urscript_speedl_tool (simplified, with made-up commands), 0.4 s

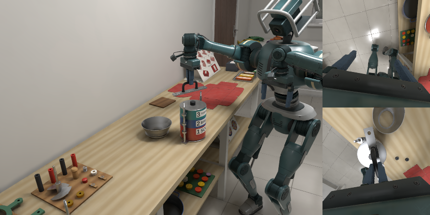R 123 423 1264, 0 100 0, -46 0 89, 11. L 481 465 1077, 0 100 0, -55 0 83, 110. Base. Camera 1526, -2 40 92, 100 5 0

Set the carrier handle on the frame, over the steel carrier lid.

right: speedl(in_tool([-0.005, -0.049, 0.003, 0.00, 0.00, 0.12]), a=5)
right: rq_move(255)
left: speedl(in_tool([0.000, 0.000, 0.000, 0.00, 0.00, 0.00]), a=5)
left: rq_move(0)
set_base([0.000, 0.000, 0.000])
